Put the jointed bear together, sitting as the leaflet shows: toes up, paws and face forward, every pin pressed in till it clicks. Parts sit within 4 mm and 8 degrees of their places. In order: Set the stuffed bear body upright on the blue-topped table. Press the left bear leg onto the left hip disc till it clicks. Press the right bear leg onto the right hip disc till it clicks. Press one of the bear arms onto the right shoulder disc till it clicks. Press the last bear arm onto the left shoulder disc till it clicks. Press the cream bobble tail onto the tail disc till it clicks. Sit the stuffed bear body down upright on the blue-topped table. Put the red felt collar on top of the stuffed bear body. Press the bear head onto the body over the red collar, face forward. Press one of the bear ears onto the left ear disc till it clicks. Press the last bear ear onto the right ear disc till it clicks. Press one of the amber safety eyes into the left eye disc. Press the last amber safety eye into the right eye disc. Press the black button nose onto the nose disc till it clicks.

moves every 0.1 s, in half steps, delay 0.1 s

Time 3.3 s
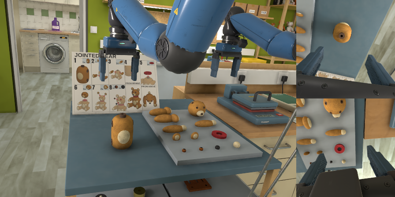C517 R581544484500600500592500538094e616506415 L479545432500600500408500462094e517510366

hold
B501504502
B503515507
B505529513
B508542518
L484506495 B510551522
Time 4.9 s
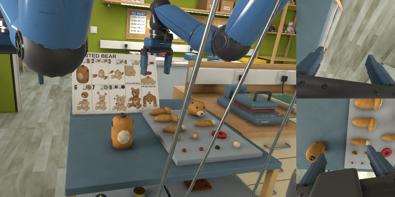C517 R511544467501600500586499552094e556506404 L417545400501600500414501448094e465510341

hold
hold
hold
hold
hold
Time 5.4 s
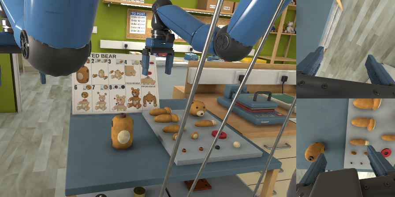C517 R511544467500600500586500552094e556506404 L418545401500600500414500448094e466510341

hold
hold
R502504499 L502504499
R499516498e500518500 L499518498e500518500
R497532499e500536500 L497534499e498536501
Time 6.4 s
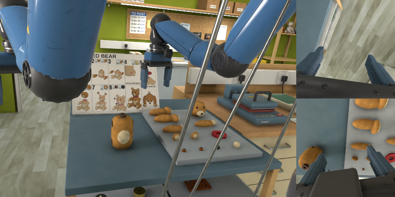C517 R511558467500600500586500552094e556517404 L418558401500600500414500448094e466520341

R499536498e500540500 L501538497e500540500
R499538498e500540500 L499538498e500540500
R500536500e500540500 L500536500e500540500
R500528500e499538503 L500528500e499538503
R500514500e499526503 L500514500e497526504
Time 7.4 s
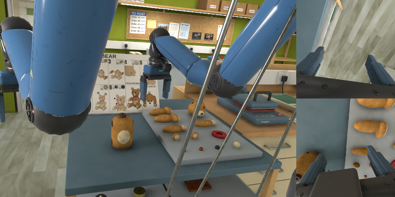C517 R511569467500600500586500552094e556531404 L418570401500600500414500448094e466535341

R502504504500494500500 L512504505500508500500
R504508507500484500500 L527508513500522500500
R506514511500472500500 L547514520500536500500
R509518513500464500500 L564516527500550500500
R510520515500458500500 L574516533500558500500
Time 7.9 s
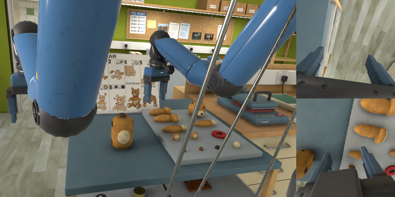C517 R512572469500600500576500565060e556531405 L426572404500600500406500467094e468536341

R508520516500456500500 L577516534500560500500
R509522518500456500500 L579514533500562500500
R509522518500456500500 L579510535502562499500
R508520516500456500500 L579506535502562499500
R508520516501454502500 L579504533500562500500
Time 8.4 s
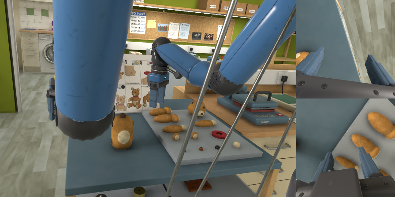C517 R515578474500600499543500590058e557531407 L447576414500600500403500525094e476537342

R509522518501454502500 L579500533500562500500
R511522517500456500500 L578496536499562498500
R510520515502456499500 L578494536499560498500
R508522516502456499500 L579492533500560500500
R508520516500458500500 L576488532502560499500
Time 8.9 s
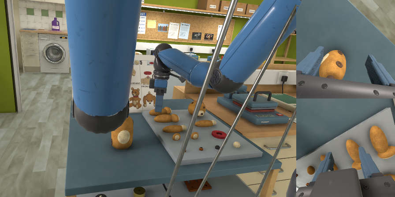C517 R517584478500600500502500600058e557530409 L469575423500600499434500575094e482536347

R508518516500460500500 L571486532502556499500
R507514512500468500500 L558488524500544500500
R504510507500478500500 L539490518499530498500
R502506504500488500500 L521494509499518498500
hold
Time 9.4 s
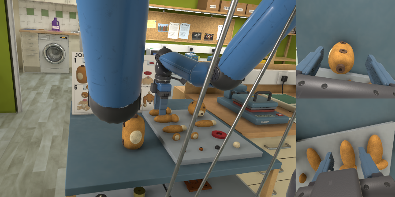C517 R519588482500600499472501596058e557528412 L484572430500600499471501596094e487533353

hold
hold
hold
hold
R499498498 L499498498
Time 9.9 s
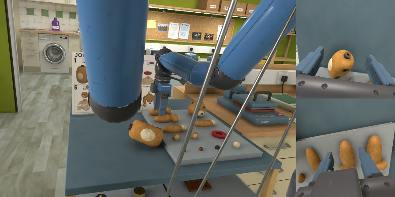C517 R519588482500600500471500596058e557528412 L485572430500600500472500596094e487533353

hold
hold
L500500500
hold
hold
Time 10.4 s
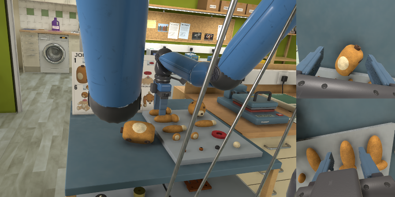C517 R519588481500600500472500596058e557528412 L484572430500600500472500596094e487533353

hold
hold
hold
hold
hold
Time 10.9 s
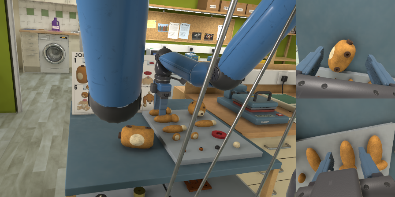C517 R519588481500600500472500596058e557528412 L484572430500600500472500596094e487533353

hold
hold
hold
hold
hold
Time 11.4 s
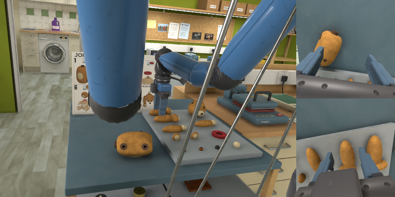C517 R519588481500600500472500596058e557528412 L484572430500600500472500596094e487533353

L501508493503504485500
L502518487506510468500
L501526481505514454500
L500530475507518444500
R500500500 L501530472509518439500
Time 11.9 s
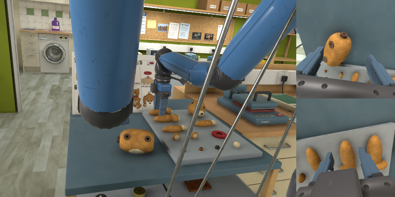C517 R519588481500600500472500596058e557528412 L485576427527596502480503598094e484535350

L502530474509518439500
L502526474507518440500
L500522475509518443500
L499518480508514455500
L499512485504508469500
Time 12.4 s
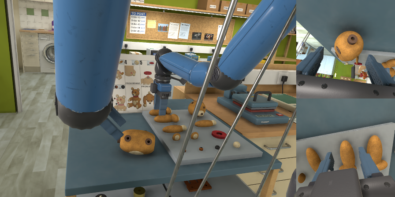C517 R519588482500600500472500596058e557528412 L485584420574567500499501600094e474535347

L500504491501504484500
L501502497500502496500
hold
hold
hold
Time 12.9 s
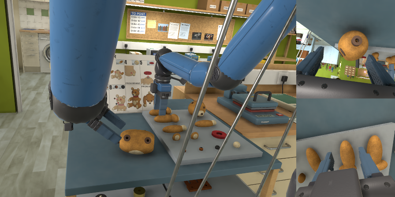C517 R519588482500600500472500596058e557528412 L485585419581559498502500600094e471533350

hold
hold
hold
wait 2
L502500508499500498500
L505500518
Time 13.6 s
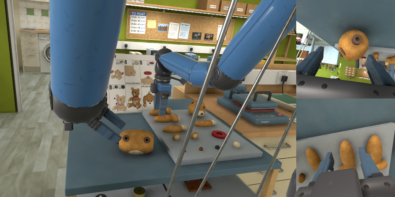C517 R519588482500600500472500596058e557528412 L485585419581559498502500600094e471533349

L505502522501498497500
L505502518501498497500
L503500510
hold
hold
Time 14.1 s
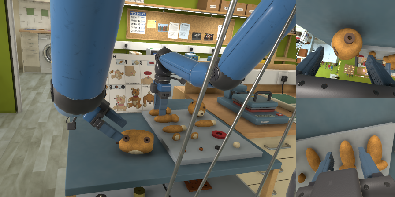C517 R519588482500600500472501596058e557528412 L486586423582557499501500600094e470531354

hold
L513510500
L529520498
L538526498
L540528499
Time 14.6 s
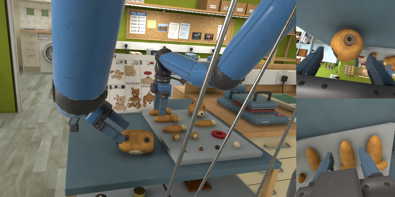C517 R519588482500600500472500596058e557528412 L489588423582557499502500600094e471531354

L542528498498500501500
L540528499
L536524499
L527518499500500500460
L515510499500498500460
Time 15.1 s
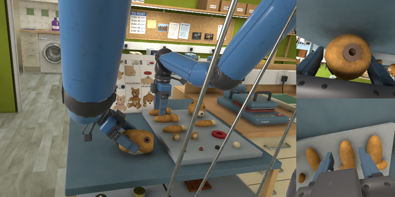C517 R519588482500600500472500596058e557528412 L500595423582558498502501600094e475532354

L504502500500498500460
L500500500
L500500500500500500460
L500500500500500500490
L500496500500500500490
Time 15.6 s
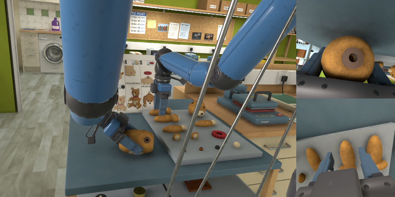C517 R519588481500600500472500596058e557528412 L502597423582557499501501600081e476532354

L500478500500500500490
L497462499502502504500
L485466501503504523500
L472480506504504543500
L463492508506504554500
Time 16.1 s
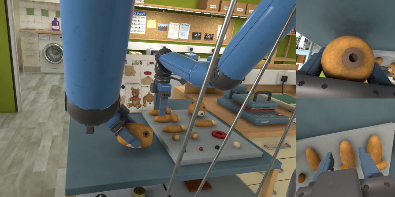C517 R519588482500600500472501596058e557528412 L499591424574567498503500600081e478534350

L461500507507506555500
L461502507507506555500
L459502508507506557500
L457500509507506557500
L459498508507506557500
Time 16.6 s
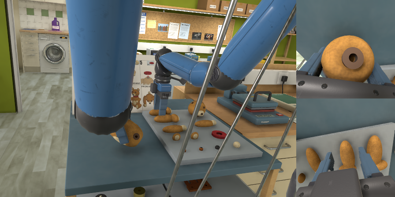C517 R519588482500600500472501596058e557528412 L487591426524597501510496599081e484536346

L459496508506504558500
L459494508506504558500
L457494509507506555500
L458492511507506555500
L459490508507506557500
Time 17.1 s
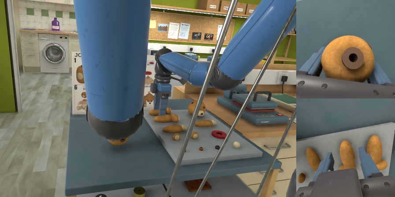C517 R519588482500600500472501596058e557528412 L475589428471595507516497599081e490537344

L463490508506506554500
L472492506504504543500
L480494504504502529500
L489496501501502515500
hold
